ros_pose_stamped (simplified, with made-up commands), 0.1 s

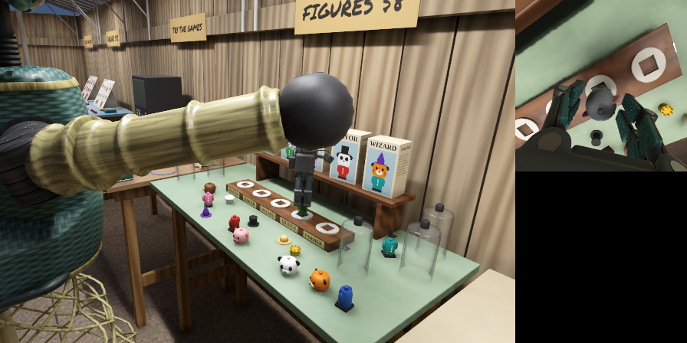R 741 -209 98, 0 1 -100, -67 -74 -1, 65. Base. Camera 94 -955 505, 51 80 -32, 85 -53 2
pose: {position: {x: 0.7412, y: -0.2089, z: 0.0975}, orientation: {x: -0.933, y: 0.360, z: 0.001, w: 0.004}}
gripper: {position: 0.0651}
base: {forward: 0.0000, left: 0.0000, turn_left: 0.000}

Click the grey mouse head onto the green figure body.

pose: {position: {x: 0.7412, y: -0.2089, z: 0.0976}, orientation: {x: -0.933, y: 0.360, z: 0.001, w: 0.004}}
gripper: {position: 0.0698}
